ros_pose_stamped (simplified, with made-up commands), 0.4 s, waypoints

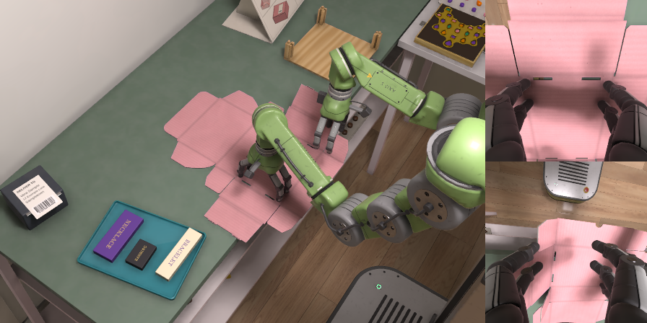R 431 -95 101, -4 13 -99, -15 98 13, 81, tips 18 -49 147, 18 48 147, -18 48 147, -18 -48 147. L 521 85 17, 0 0 -100, 100 -4 0, 113, tips 18 65 147, 18 -63 147, -18 -63 147, -18 63 147. Base. Camera 58 916 1365, 33 -51 -80, -82 -57 3
right_pose: {position: {x: 0.4306, y: -0.0955, z: 0.1010}, orientation: {x: 0.077, y: -0.995, z: -0.065, w: 0.017}}
right_gripper: {position: 0.0807}
right_thumb: {thumb_x: 0.0182, thumb_y: -0.0488, thumb_z: 0.1468}
right_index: {index_x: 0.0184, index_y: 0.0479, index_z: 0.1467}
right_middle: {middle_x: -0.0184, middle_y: 0.0478, middle_z: 0.1467}
right_ring: {ring_x: -0.0184, ring_y: -0.0480, ring_z: 0.1471}
left_pose: {position: {x: 0.5211, y: 0.0849, z: 0.0170}, orientation: {x: 0.719, y: 0.695, z: -0.001, w: 0.003}}
left_gripper: {position: 0.1126}
left_thumb: {thumb_x: 0.0184, thumb_y: 0.0652, thumb_z: 0.1466}
left_index: {index_x: 0.0184, index_y: -0.0634, index_z: 0.1468}
left_middle: {middle_x: -0.0184, middle_y: -0.0632, middle_z: 0.1472}
left_ring: {ring_x: -0.0184, ring_y: 0.0629, ring_z: 0.1475}
base: {forward: 0.0000, left: 0.0000, turn_left: 0.000}

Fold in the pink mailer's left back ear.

right_pose: {position: {x: 0.4607, y: -0.0792, z: 0.1002}, orientation: {x: 0.315, y: -0.948, z: -0.042, w: 0.011}}
right_gripper: {position: 0.1144}
right_thumb: {thumb_x: 0.0182, thumb_y: -0.0663, thumb_z: 0.1469}
right_index: {index_x: 0.0184, index_y: 0.0649, index_z: 0.1467}
right_middle: {middle_x: -0.0184, middle_y: 0.0648, middle_z: 0.1468}
right_ring: {ring_x: -0.0184, ring_y: -0.0650, ring_z: 0.1471}
left_pose: {position: {x: 0.5190, y: 0.0860, z: 0.0102}, orientation: {x: 0.718, y: 0.696, z: 0.001, w: -0.001}}
left_thumb: {thumb_x: 0.0184, thumb_y: 0.0653, thumb_z: 0.1466}
left_index: {index_x: 0.0184, index_y: -0.0636, index_z: 0.1475}
left_middle: {middle_x: -0.0184, middle_y: -0.0662, middle_z: 0.1462}
left_ring: {ring_x: -0.0184, ring_y: 0.0658, ring_z: 0.1461}
base: {forward: 0.0000, left: -0.0001, turn_left: 0.000}
